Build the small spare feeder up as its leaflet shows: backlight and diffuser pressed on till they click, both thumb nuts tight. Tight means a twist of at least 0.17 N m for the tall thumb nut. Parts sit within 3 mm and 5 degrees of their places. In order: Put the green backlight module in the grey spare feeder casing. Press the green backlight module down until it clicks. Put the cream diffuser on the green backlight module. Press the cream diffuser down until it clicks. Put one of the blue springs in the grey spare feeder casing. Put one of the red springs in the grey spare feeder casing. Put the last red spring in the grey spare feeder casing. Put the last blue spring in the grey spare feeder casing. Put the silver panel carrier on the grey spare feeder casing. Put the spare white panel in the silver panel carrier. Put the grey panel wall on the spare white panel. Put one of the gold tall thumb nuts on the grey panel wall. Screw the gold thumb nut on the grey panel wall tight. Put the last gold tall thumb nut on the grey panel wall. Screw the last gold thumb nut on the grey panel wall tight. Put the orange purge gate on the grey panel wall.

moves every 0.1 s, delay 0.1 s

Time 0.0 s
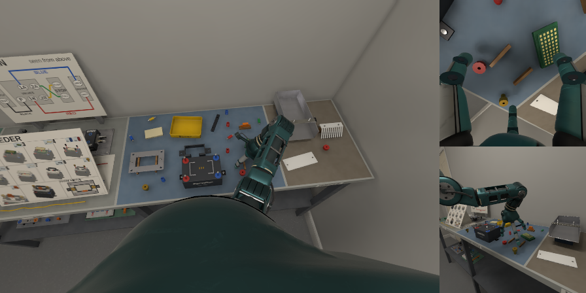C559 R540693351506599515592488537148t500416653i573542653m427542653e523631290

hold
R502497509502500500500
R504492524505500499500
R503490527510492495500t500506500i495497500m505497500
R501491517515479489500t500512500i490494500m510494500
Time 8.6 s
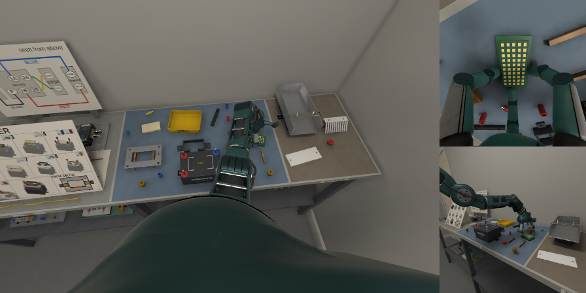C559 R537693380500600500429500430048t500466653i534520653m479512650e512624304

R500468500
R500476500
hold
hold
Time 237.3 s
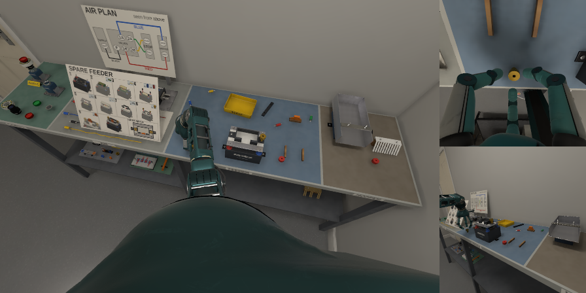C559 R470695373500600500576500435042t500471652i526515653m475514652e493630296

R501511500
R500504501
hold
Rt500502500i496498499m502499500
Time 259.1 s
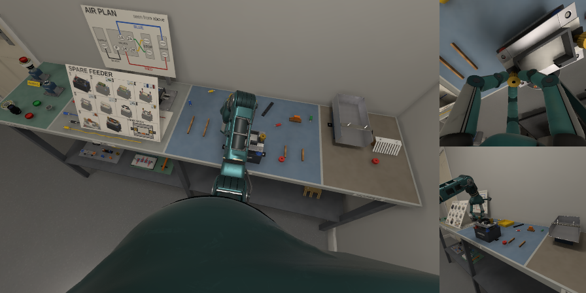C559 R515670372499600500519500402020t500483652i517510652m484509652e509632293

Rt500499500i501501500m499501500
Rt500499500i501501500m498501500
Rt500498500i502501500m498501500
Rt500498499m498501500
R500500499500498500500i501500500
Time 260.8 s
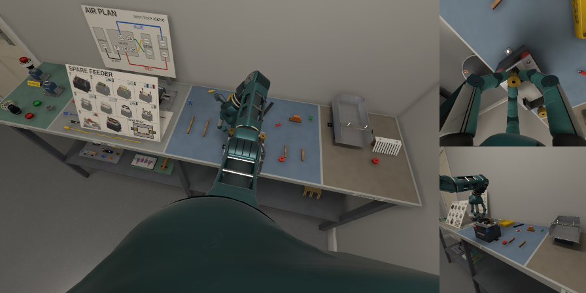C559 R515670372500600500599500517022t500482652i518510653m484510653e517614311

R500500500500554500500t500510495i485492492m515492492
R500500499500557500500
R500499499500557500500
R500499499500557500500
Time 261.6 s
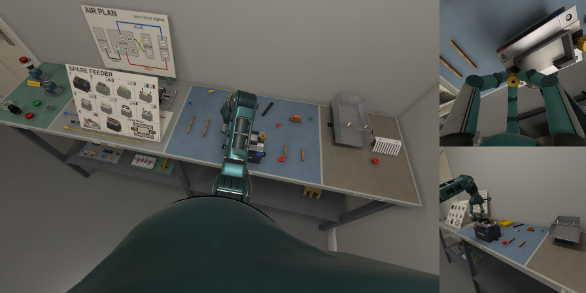C559 R515670372499600500521500402019t500482652i517510652m485509652e509632293

R500500499500487499500t500499500m499501500
R500500499500460499500t500498500i501501500m499501500
R501500500500446500500i501501500m498501500
R501500500500444500500t500498500i502501500m498501500
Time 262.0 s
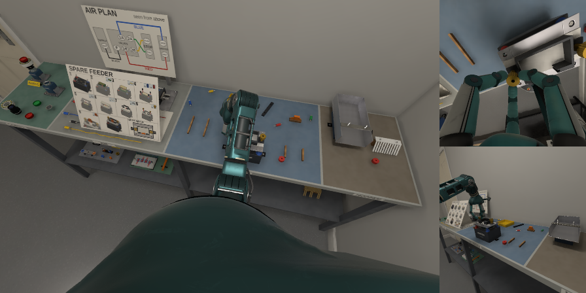C559 R515670372500600500547500412024t500480652i519511652m483510652e510632294

R500500501500444500500m498501500
R500500501500443500500t500502500i498499500m502499500
R500499501500443500500t500505500i496498500m504497500
R500499500500445501500
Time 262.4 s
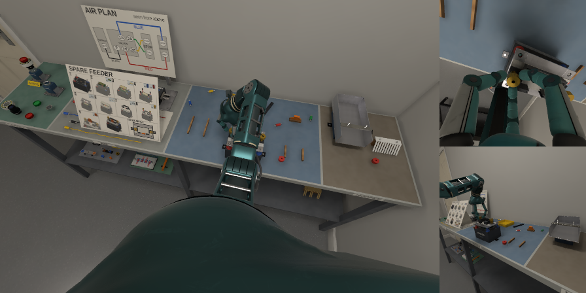C559 R515670372501600500596499473025t500480652i519511652m483510653e515624303

R499499500499461501500t500501500i499500500m501499500
R500500501499482500500t500503498i494497497m506496496
R500500501500513500500t500507496i489494494m511494493
R500500500500540500500i490494495m510494495
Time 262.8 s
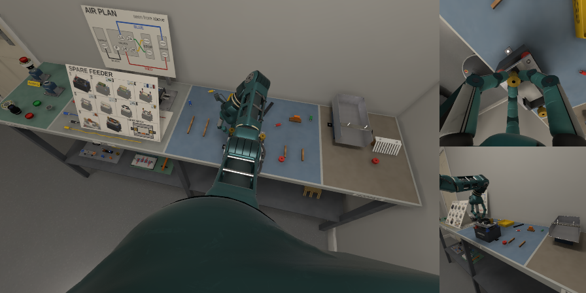C559 R515670372500600500599500517021t500482652i517510652m484509652e517614311

R500499499500554500500i491495496
R500499499500557500500i490494495m510494495
R500499499501557500500t500508497i488493494m512493494
R500500500501557500500t500509496i487493493m513492493
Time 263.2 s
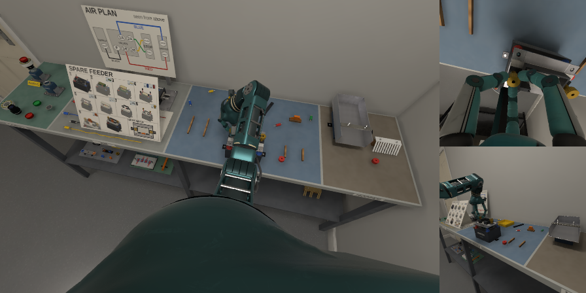C559 R515670372500600499584500445019t500483651i517510652m485509652e515625302

R500500500500557500500
R500500499500554500500t500507497i490494495m510494495
R500499499501539500500t500503499i496498498m504498498
R500499499500520499500t500499500i501500500m499500500
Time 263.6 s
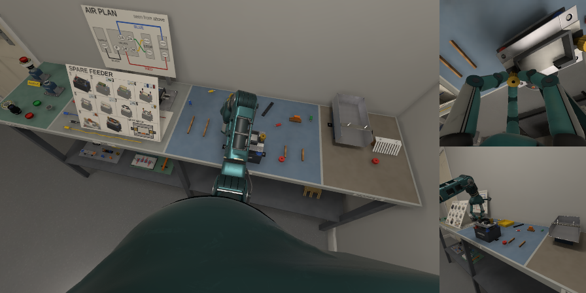C559 R516670372499600500521500402019t500483652i517510652m485509652e510632293

R500499499500507499500t500499500i501501500
Rt500498500i501501500m499501500
Rt500498500i502501500m498501500
Rt500498500i502501500
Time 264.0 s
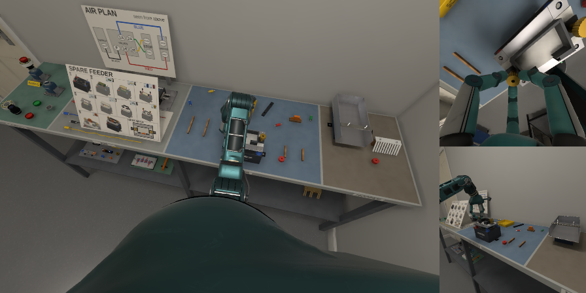C559 R515670372500600501511501401024t500480652i519511652m483510652e508633293

R500500500499498500500i501500500m498501500
R500501500499480500500t500498500m498501500
R500501500500459500500m498501500
R500500500500446500500t500498500i501500500m498501500
R500499500500443500500
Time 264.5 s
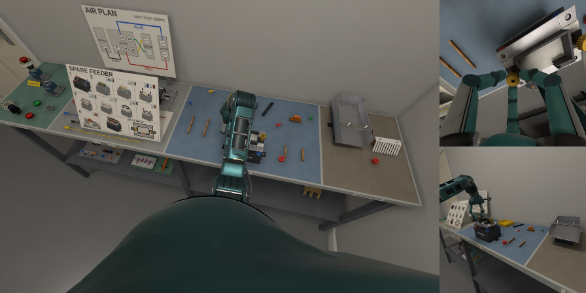C559 R515670372500600500538499407028t500477652i520511652m481511652e510632294

R500499501500443501500
R500500501500443501500t500502500i499499500m502499500
R500500501500443501500t500504500i496498500m504498500
R500500501500445500500t500504500m504498500
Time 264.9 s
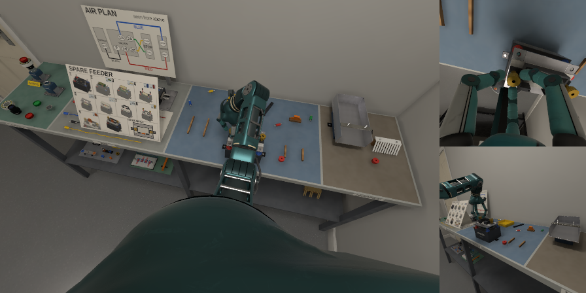C559 R515670372501600500593499464030t500477652i520512652m480512652e515624303

R500499500500461500500t500504500i496498500m504497500
R500499500500482501500t500504500i496498500m501500500
R500500500500514500500t500504500i501500500
R500500500500540500500t500502498i495497497m506497497
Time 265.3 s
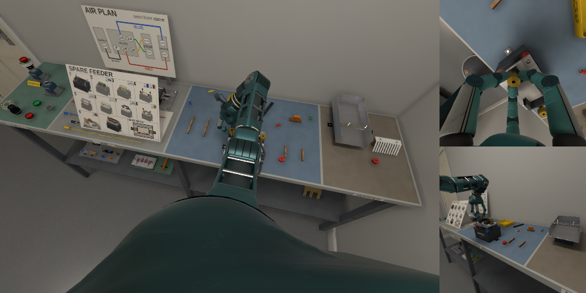C559 R515670372500600500598500519022t500482652i518510653m483510653e517614311

R500500499500554500500t500506496i490494494m512493494
R500500499500557500500t500509495i485492492m515491492
R500499500500557500500i486492493m513492493
R500499500500557500500
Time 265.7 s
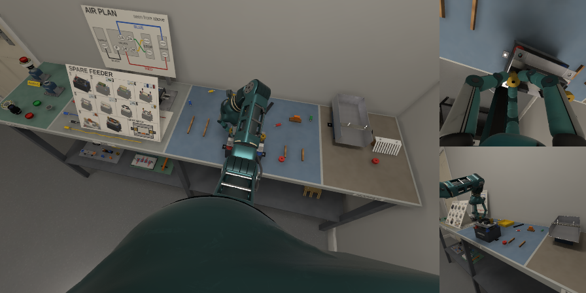C559 R515670372500600500589499454019t500483651i516510652m485509652e515625301

R500499499501557500500
R499500499501555500500t500507497i490494495m510494495
R499500499501539500500t500503499i496498498m504498498
Rt500499500i501500500m499500500
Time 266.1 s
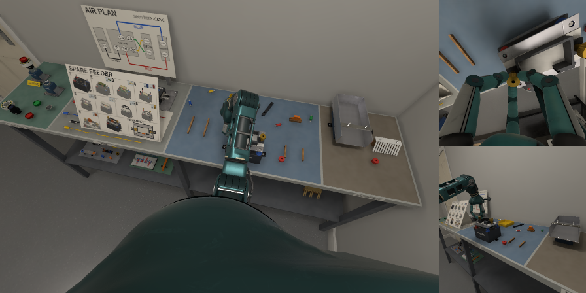C559 R515670372499600500529500404019t500483651i516509652m485509652e509632293

R500499499500487499500t500499500
R500500499499461499500t500498500i501501500m499501500
R500500500499446499500t500498500i502501500m498501500
R501500500500443500500m498501500
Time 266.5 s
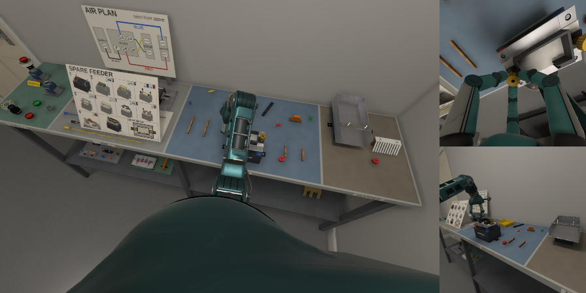C559 R515670372500600500538500407023t500480652i518510652m484510652e510632294

R501499501500443501500
R500500501500443501500t500501500i498499500m501499500
R500500501500443501500t500504500i496498500m504498500
R500500500500446500500
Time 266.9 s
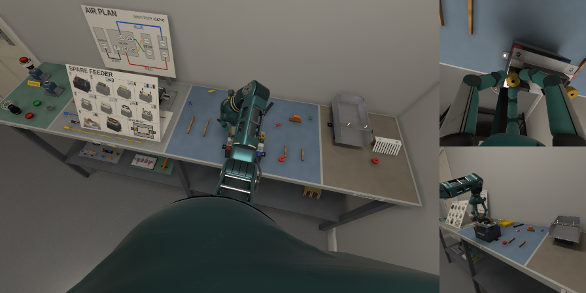C559 R515670372501600500593499464026t500479652i519511652m482510652e515623303

R500498500500461500500t500504500i499499500m501499500
R499499500t500502499i495497498m504497498
R500500501500513500500t500505497i489494495m510494495
R501500500500540500500t500507496i487493493m513493493
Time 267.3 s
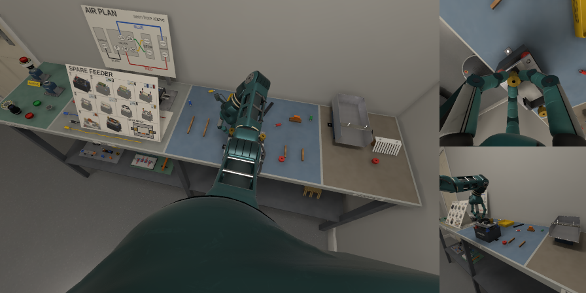C559 R515670372500600500598500518022t500482652i518510653m483510653e517614311

R501500499500554500500
R500499499500557500500t500506497i491495495m510495495
R499499499500556500500t500507497i490494495m511494494
R500499500501557500500t500508497i488493494m512493494
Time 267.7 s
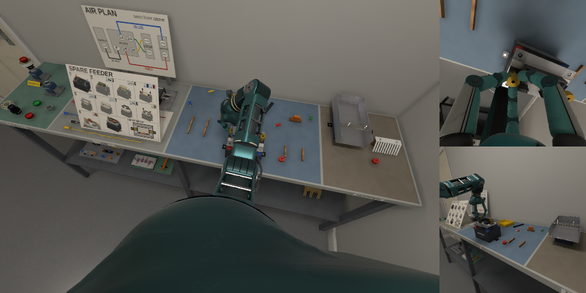C559 R516670372500600499589499454019t500482651i516509652m485509652e515625302

R500500500501557500500t500508496i487493493m513493493
R499500499501555500500t500507497i489494495m510494495
R499499499501539500500t500502499i496498498m504498498
R499499499500520500500t500499500i501500500m499500500
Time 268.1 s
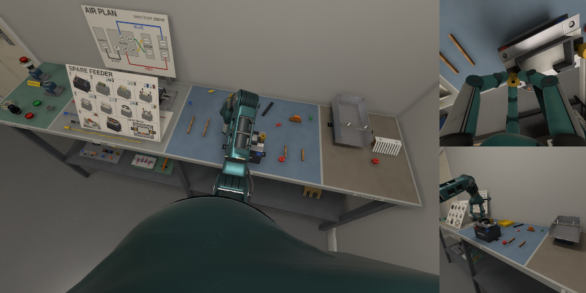C559 R516670372500600500529500404019t500483651i516509652m485509652e509632293

R500499499500507500500t500499500i501501500
Rt500498500i501501500m499501500
Rt500498500i502501500m498501500
Rt500498500
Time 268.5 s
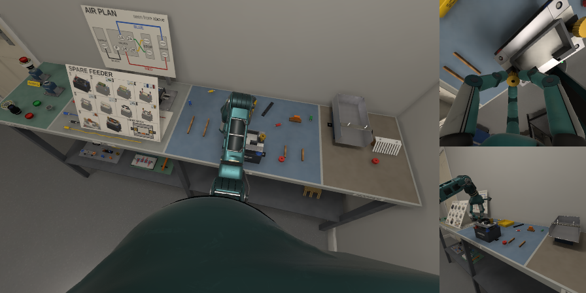C559 R515670372499600501510501401023t500480652i518511652m483510652e508633292

R500500500499497499500
R500501500499480499500t500499500m498501500
R500501500499459500500t500499500m498501500
R500500500500446501500t500498500
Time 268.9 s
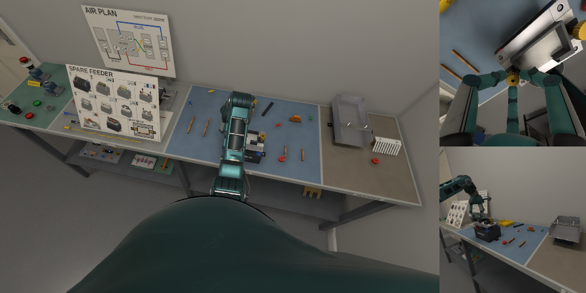C559 R515670372501600499521499402027t500478652i520511652m481511652e509632293

R500499501500443501500
R500500501500443501500
R500500501500443501500t500501501i498499500m502499500
R500500501500443501500t500504501i495497500m504498500
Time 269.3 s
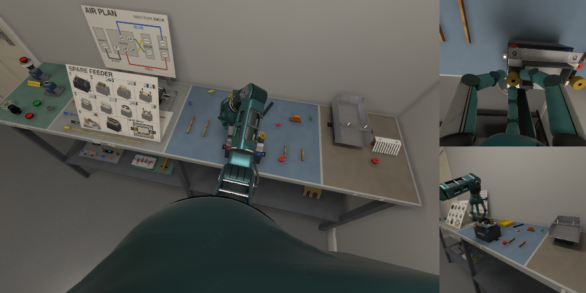C559 R515670372501600499584499446030t500476652i520512653m480512652e514626300

R500500501500446500500t500505500m504498500
R500499500500461500500t500506500i495497500m504498500
R499499500500482501500t500501500i498499499m501500500
R500500500500513500500t500503498i494496496m505497497
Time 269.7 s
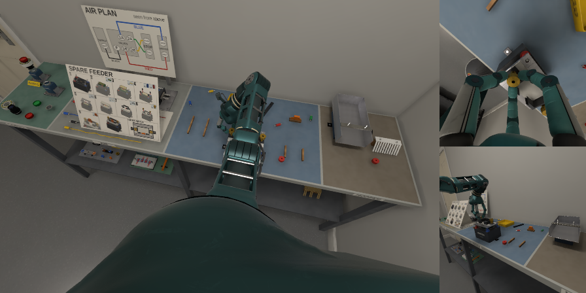C559 R515670372500600500599500515022t500481653i517510653m483510653e517615311

R500500500500540500500t500507496i489494494m510494495
R500500499500554500500t500510495i487493493m513493493
R500499499500557500500i486492493m513492493
R500499499501557500500
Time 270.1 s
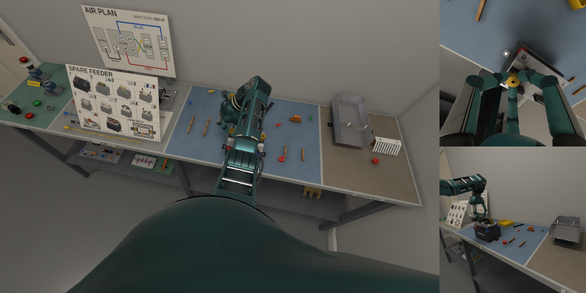C559 R515670372500600499596500473019t500482652i516509652m484509652e516622304

R499499499501557500500
R499499499501557500500
R499499499500555500500t500507497i489494495m510494495
R499499499500539500500t500503499i496498498m504498498
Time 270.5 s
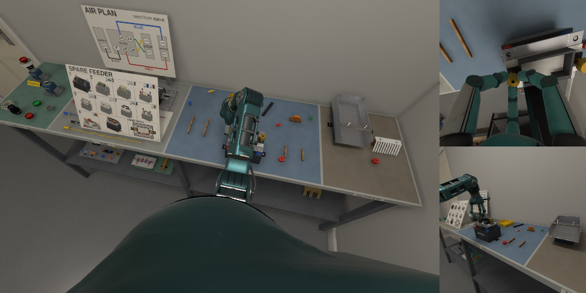C559 R515670372500600500547500412019t500483652i516509652m484509652e511631295

R499499499501518499500t500499500i501500500m499500500
R500500499500487499500t500499500
R500500499500460499500t500498500i501501500m499501500
R500500500500446499500i502501500m498501500
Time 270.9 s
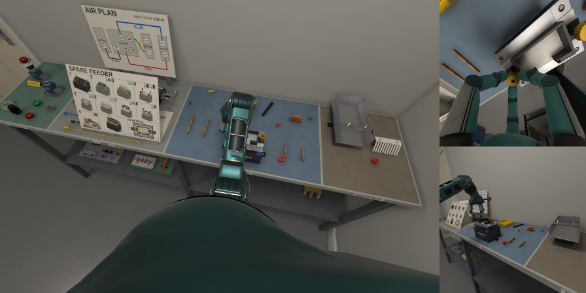C559 R515670372500600500521500402022t500480652i517510653m483510652e509632293

R500500500500443500500t500498499m497502500
R501500501500444500500i502501499m498501500
R501500501500443501500t500502500i498499500m501499500
R500500501500443501500t500503501i496498500m503498500
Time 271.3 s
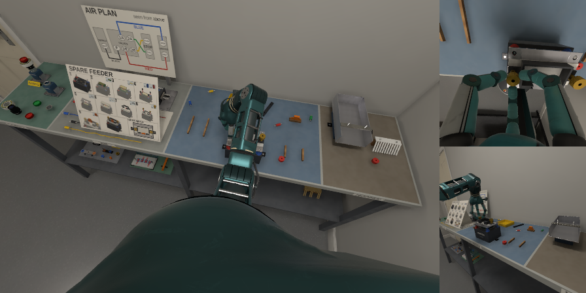C559 R515670372501600500584499446027t500478652i519511652m481511652e514626300

R500499501500446500500t500503501
R499499500500461500500t500499500i496498500m504498500
Rt500502499i498499499m501499500
R500500500500513500500t500506497i493496496m507496496
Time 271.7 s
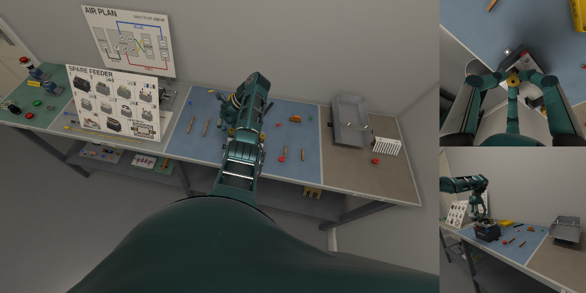C559 R515670372500600500599500515023t500480653i517510653m483510653e517615311

R500500500500540500500t500510496i488493493m511494494
R500500500500554500500
R500499499500557500500i488493494m511494494
R500499499500557500500t500510496i487492493m512493493
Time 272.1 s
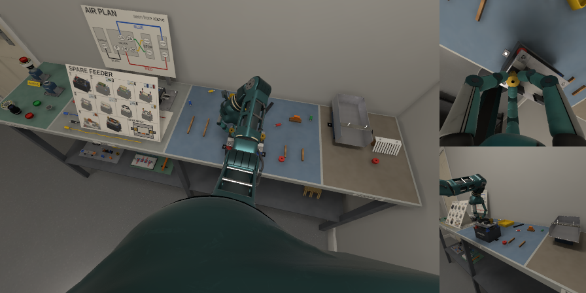C559 R515670372500600500596500473019t500482652i516509652m484509652e516622304

R500499499501557500500
R499499499501557500500m512493494
R499499499501555500500t500508497i489494495m509495496
R499499500500539500500t500503498i496498498m504498498
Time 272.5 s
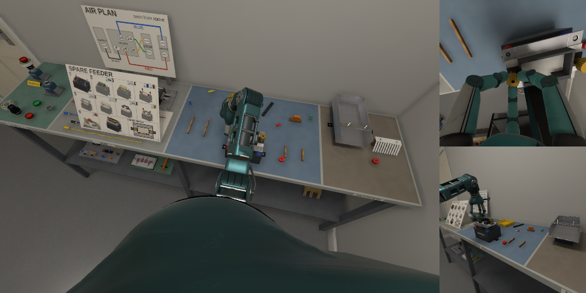C559 R515670372500600500547500412019t500482652i516509652m485509651e511631295

R499500500500520499500t500499500i501500500m499500500
R500500499500507499500t500499500
R500499499t500498500i501501500m499501500
Rt500498500i501501500m498501500
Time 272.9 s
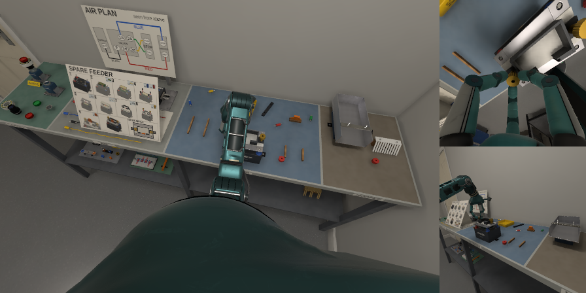C559 R515670372500600500511500401023t500481652i518510653m483510652e508633293

Rt500498500i502501500
R500500500500498500500
R500501500500480500500t500498500m498501500
R501501500499459500500i501501500
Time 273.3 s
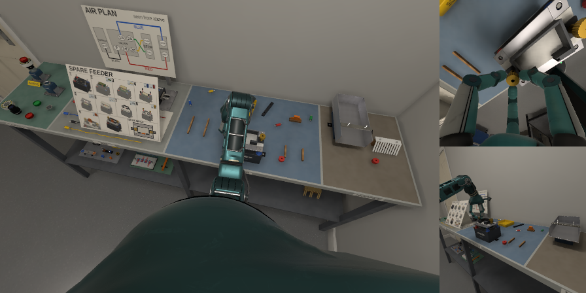C559 R515670372500600500514500401027t500478652i519511653m481511652e508633293

R501500500500446500500
R501500500500443500500
R500500501500443500500
R500500501500443501500t500502500i498499500m501499500
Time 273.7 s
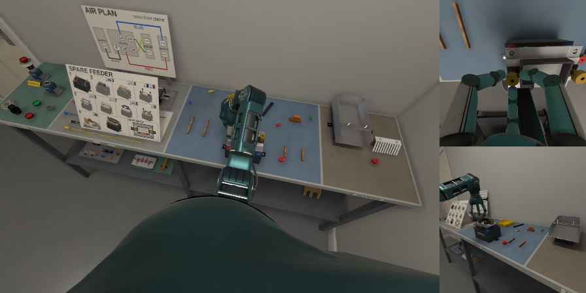C559 R515670372501600500578499438029t500477652i520512652m480511652e513629298

R500499501500443501500t500504500i496498500m503498500
R500499500500446501500t500504500i496498500
R499499500500461501500t500504500i496498500m503498500
R499500500499482500500t500499500i499500500m503498500
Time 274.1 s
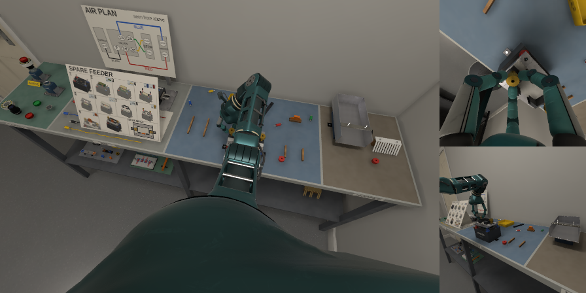C559 R515670372500600500599500510023t500480652i518510653m483510652e517617309

R500500500500513499500t500499500m504498500
R500500500500540500500t500503499i496497498m503499499
R500500499500554500500t500508497i490494495m508496495
R499500499500557500500t500512496i486492493m512493493
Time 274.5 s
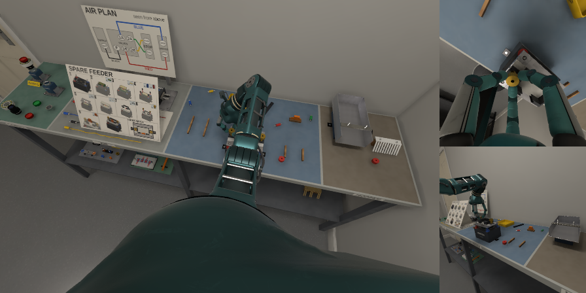C559 R515670372500600500599500483022t500480652i517510653m484509652e516618308

R499500500500557500500t500512495i486492492m512493493
R499500500501558500500
R500499499501558500500i486492493
R500499499501555500500t500508496i489494495m510494495
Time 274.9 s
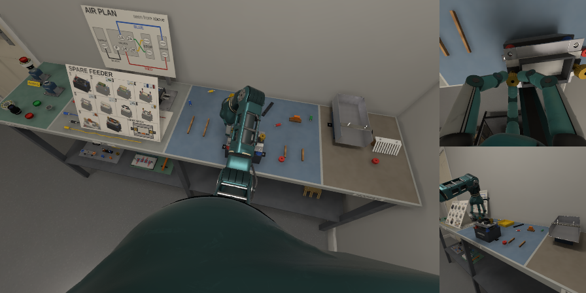C559 R515670372500600499555499417019t500482652i516509652m485509651e512629297

R499499500501539500500t500503498i496498498m504498498
R499499500501518499500t500499500i501500500m499500500
R500499500500487499500m499501500
R500500500500461499500t500499500i501501500m498501500
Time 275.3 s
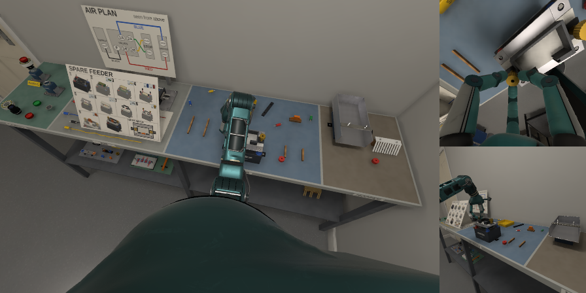C559 R515670372500600500515500401022t500480652i517510653m484509652e508633293

R501500500500447500500t500498500i501501500m498501500
R501500500500444500500t500497500i502501500m498501500
R501500501500443500500
R500500501500443500500t500503500i498499500m501500501
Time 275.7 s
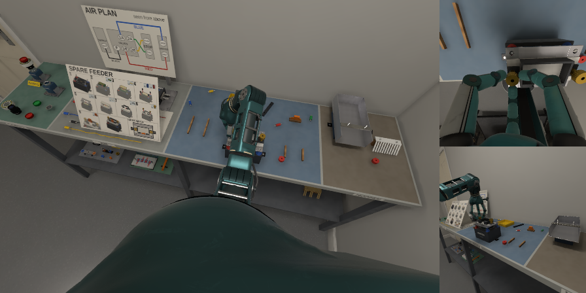C559 R515670372501600500578499437027t500477653i519511653m482510652e513628298

R500500501500443501500t500505500i496497500m503498501
R500499501500446501500t500505500
R500499500500461501500i499500500m505497500
R499499500500482500500t500504498i495497497m504498498
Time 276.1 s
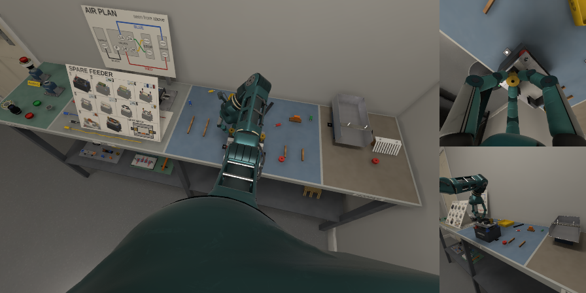C559 R515670372500600500599500510022t500481653i517510653m484509653e517617309

R500500500500513500500t500508496i489494494m509495495
R500500500500540500500t500511495i484491492m513492492
R500500500500554500500t500510495i486492492
R500499499500557500500i486492493
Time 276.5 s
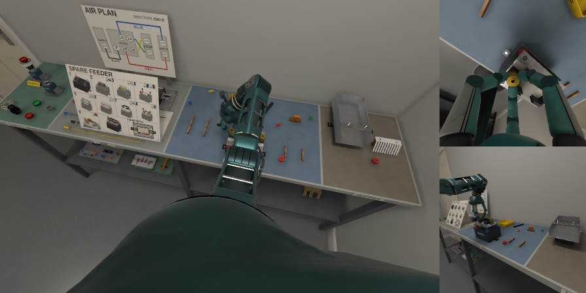C559 R515670372500600500599500483019t500482652i516509652m485509652e516619307

R500499499500557500500
R499499499500557500500
R499500500501557500500
R499500500501555499500t500508497i489494495m510494495
